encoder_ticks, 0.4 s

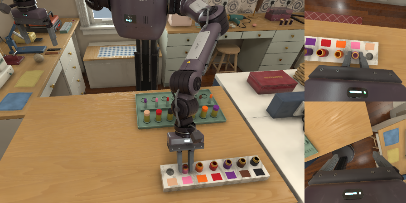R joints -16 140 24 107 -73 45 132, 445 -323 1184, 0 0 -100, 0 -100 0, 110. L joints 93 26 -122 52 -47 -1 -40, 740 301 929, 46 14 -87, 29 -96 0, 23. Torso joints 771. Base. Camera 1072 242 1500, -74 -13 -66, -18 98 1
1866,3640,2325,3261,1220,2559,3551,110,3110,2345,664,2640,1510,2033,1590,23,771,0,0,2048

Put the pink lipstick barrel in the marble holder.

1865,3641,2325,3260,1220,2559,3551,110,3108,2343,664,2635,1509,2036,1589,38,771,0,0,2048
